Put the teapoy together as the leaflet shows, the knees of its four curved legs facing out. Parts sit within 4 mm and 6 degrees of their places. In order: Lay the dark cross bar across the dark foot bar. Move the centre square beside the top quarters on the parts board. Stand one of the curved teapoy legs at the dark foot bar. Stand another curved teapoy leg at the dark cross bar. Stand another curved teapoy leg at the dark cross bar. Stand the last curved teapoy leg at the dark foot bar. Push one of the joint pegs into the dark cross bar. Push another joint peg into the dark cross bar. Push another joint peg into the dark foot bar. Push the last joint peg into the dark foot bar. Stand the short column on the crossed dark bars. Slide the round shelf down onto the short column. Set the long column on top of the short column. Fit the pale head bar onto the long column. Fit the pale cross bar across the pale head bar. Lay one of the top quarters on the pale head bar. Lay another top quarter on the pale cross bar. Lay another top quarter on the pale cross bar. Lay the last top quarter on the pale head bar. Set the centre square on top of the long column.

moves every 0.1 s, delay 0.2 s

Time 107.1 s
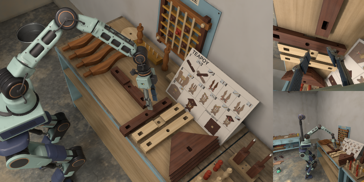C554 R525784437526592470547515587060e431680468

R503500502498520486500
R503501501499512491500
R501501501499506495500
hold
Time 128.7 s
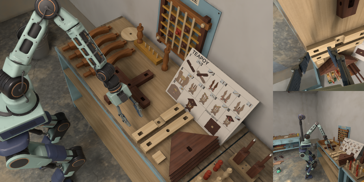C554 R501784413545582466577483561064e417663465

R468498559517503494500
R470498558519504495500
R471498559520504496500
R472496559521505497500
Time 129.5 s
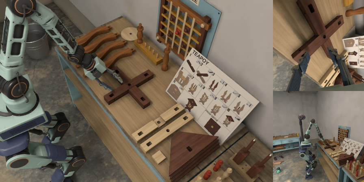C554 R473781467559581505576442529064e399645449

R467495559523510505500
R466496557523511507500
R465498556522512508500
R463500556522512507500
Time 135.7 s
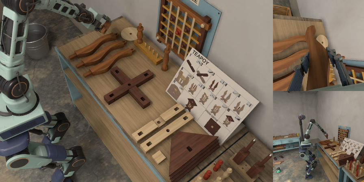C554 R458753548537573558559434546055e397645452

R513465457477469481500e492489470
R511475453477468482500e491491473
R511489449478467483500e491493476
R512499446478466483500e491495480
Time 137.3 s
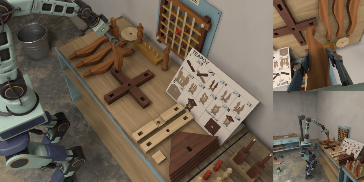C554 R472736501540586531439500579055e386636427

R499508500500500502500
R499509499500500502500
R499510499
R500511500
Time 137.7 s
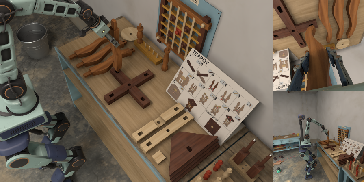C554 R472739501538587531439498579055e388637428

R499514500
R499515500
R500512499
R500509499
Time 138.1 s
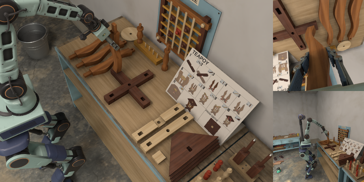C554 R472744501537588530439498579055e390638430

hold
hold
R500503500
hold
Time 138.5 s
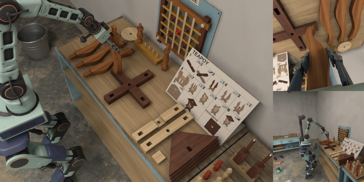C554 R472747501538587531439498579055e392638431

R500503500499500501517
R500502500
R500500500500500500500
hold
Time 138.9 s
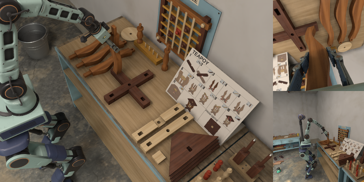C554 R472748501537588530439498579062e392638431

hold
R500499500
hold
hold
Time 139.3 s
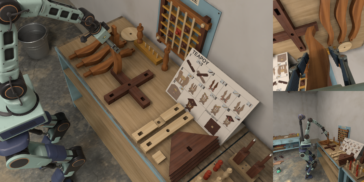C554 R472748501537588530439498579072e392638431

hold
R498498498
R494495495
R489489491
R485485489
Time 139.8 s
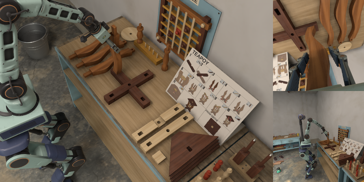C554 R472747500537588530439498579072e391638430

R481485489497500503500
R477487491494500508500
R475492496489500514500
R473498501484500519500
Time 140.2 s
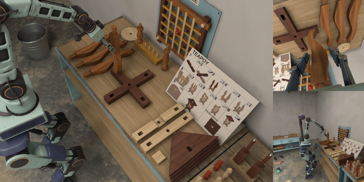C554 R465741496536589529439499579072e383636426

R475501504484500519500
R480501503486500516500
R486500502490500511500
R492500502494500507500
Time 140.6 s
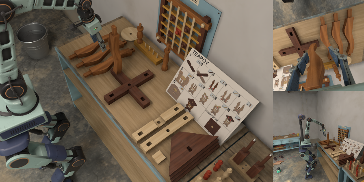C554 R454739496513598511439499580072e389637430

hold
R499500500
hold
hold
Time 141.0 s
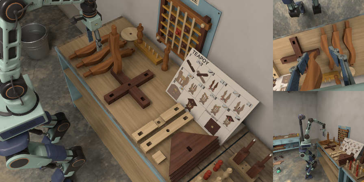C554 R450739496502600501440500580072e395639435

hold
R500497500
R500491500e500491500
R500484500e501483501
R500479500e501479501
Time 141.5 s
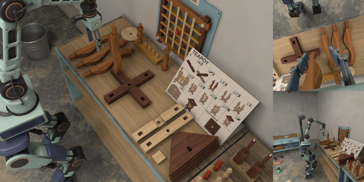C554 R450738496502600501440500580072e394639434

R500475500e499479500
R500475500e499479499
R500478500e500479500
R500480500e501480501
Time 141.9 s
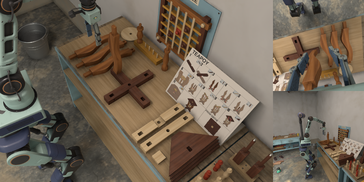C554 R450728496502600501440500580072e394631434

R500480500e500480500
R500480500e500480500
R500480500e500480500
R500480500e500480500
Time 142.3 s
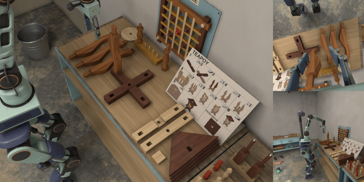C554 R450719496502600501440500580072e394622434

R500481500e501480500
R500480500e500480500
R500481500e500480501
R500480500e500480501
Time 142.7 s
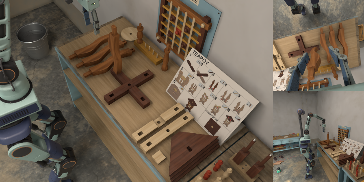C554 R450710496502600501440500580072e394613434

R500482500e501480501
R500488500e502482501
R500495500e502490501
R500499500
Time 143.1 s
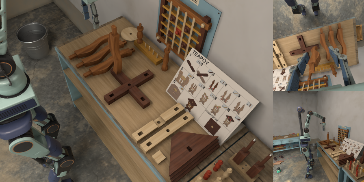C554 R450702496502600501440500580072e394604434

hold
hold
hold
hold
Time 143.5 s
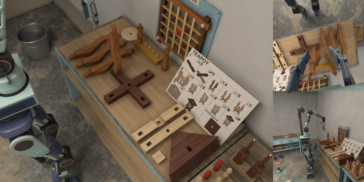C554 R450702496502600501440500580072e395602435

B506496508
B519489524
B531482539
B535479545
B530482539
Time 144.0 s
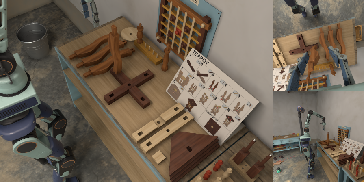C554 R450701499502600501437500578072e397602435

B518490523
hold
hold
hold
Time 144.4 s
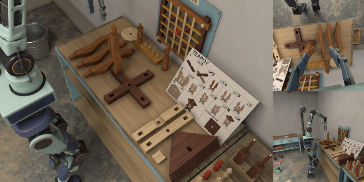C554 R456702507501600501429500571072e410602439

hold
hold
hold
R498508500501500500492
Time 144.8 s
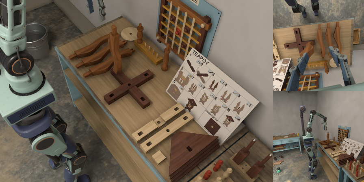C554 R455702508501600501429500571072e409602439

R495519500503500500500
R491534501506500499500
R488547501509501499500
R487556501510502499500
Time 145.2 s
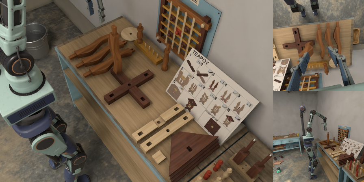C554 R454706508501600503429499571064e409602439

R488560501511503498500
R490560501511504496500
R492560501511506495500
R496561500511506494500
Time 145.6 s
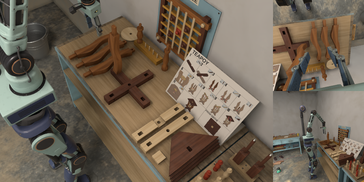C554 R449729509504598517431490572064e412603441

R501562500511506492500
R504561500510506488500
R507560499508506485500
R510555498505504481500e497557573
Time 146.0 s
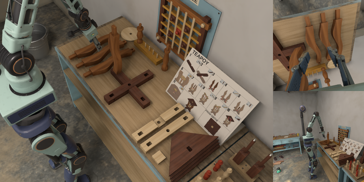C554 R448756509515594532436484575064e422611454

R512550497503503479500e488563569
R510536498501502483500
R506521499500502489500
R503509499500501494500
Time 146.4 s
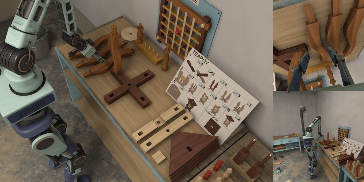C554 R451777509536585538438491578064e423635484

hold
hold
hold
R501506503
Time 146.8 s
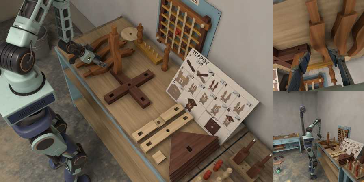C554 R453786508549579538439500579064e419644492

R502512505
R503517505
R504520505501500500500
R503521503
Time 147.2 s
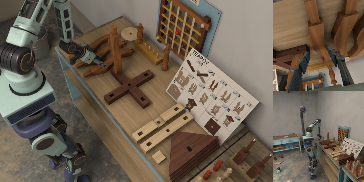C554 R453788509549579538439500579064e419647493

R503519502
R502516502
R501512501
R500507500
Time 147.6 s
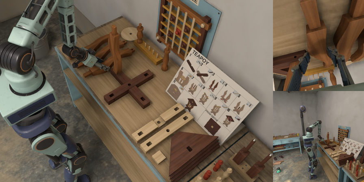C554 R455797511549578538439499579064e422656497

hold
hold
R500499500500500500460
R500500500500500500460
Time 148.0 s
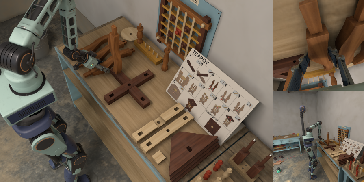C554 R455800511549578538439499579064e423659498

R500500500500500500460
R500500500500500500490
R500500500500500500490
R500500500500500500490
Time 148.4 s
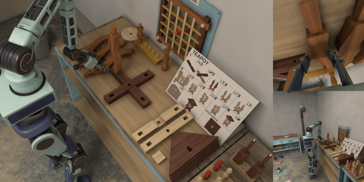C554 R455800511549578538439499579055e423659498

hold
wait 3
R500496501
R500490501
R501480501
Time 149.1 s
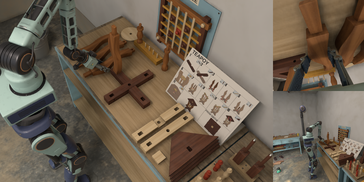C554 R455800511549579538439499579055e423659498

R501472501500499499500
R501464506497494500500
R501459512493489501500
R502454520488482501500
